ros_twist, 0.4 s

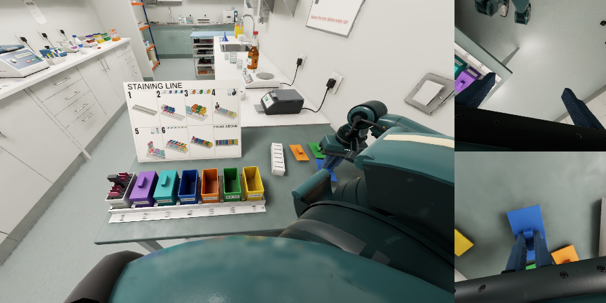R 179 -530 56, 1 0 -100, 71 70 1, 13. L 299 249 277, 0 0 -100, 0 100 0, 110. Base. Head -34 45. Camera 97 -46 468, 59 -40 -70, -57 -82 0

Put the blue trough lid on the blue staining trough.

right_twist: {linear: {x: 0.078, y: 0.167, z: 0.095}, angular: {x: 0.00, y: 0.00, z: 0.10}}
right_gripper: {position: 0.009}
left_twist: {linear: {x: 0.000, y: 0.000, z: 0.000}, angular: {x: 0.00, y: 0.00, z: 0.00}}
left_gripper: {position: 0.110}
cmd_vel: {linear: {x: 0.000, y: 0.000}, angular: {z: 0.000}}
head: {pan: 0.00, tilt: 0.00}
